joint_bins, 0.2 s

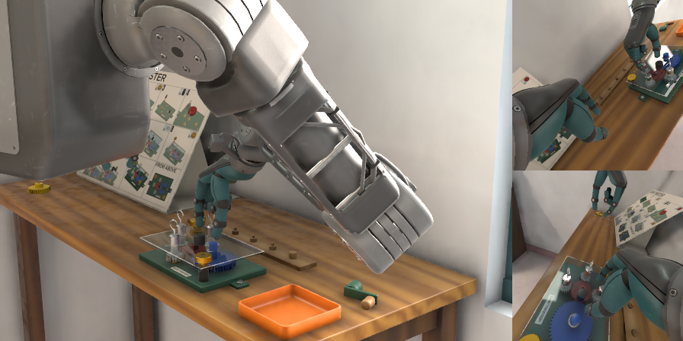R joints 37 21 -57 99 55 -65 -2, 443 66 867, -18 11 -98, 46 89 1, 32, tips 15 14 125, 15 79 126, 6 43 71, -10 40 66. L joints 84 81 -102 118 83 -39 -3, 472 299 942, 0 0 -100, -76 65 0, 16, tips 15 -25 125, 15 -69 126, 6 -43 74, -10 -40 66. Torso joints 372. Base. Camera -546 -700 1278, 80 54 -24, 56 -83 -1

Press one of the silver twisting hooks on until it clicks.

127 128 127 126 128 131 126 84 128 128 128 128 128 128 128 128 129 128 128 128 128 128 128 128 128 128 128 42 128 128 128 128 128 128 128 128 128 128 128 128 128 128 128 128
